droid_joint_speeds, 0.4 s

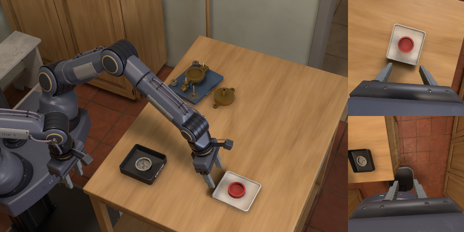R joints -22 10 4 108 -20 71 34, 364 -130 238, 0 0 -100, 0 -100 0, 40. L joints -12 59 -11 60 -19 49 22, 685 160 77, 29 4 -96, 13 -99 0, 74. Torso joints 509. Base. Camera 1070 -698 1408, -35 57 -74, 89 46 -6

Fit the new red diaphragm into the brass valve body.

[0.00, 0.00, 0.00, 0.00, 0.00, 0.00, 0.00, 0.64, 0.24, 0.45, 0.23, -0.94, 0.04, 0.23, -0.62, 0.33, 0.000, 0.000, 0.000, 0.000]
